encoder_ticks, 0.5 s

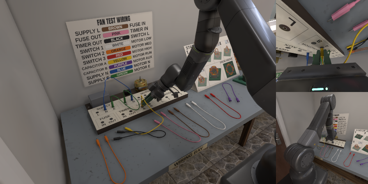R joints 4 54 99 -91 -39 37, 635 107 878, 37 61 -70, -87 50 -2, 11. Torso joints 480. Base. Camera 30 431 1335, 78 -38 -49, -48 -88 -9
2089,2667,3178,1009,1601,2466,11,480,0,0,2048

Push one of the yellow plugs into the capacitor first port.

2087,2673,3174,1002,1608,2471,0,479,0,0,2048
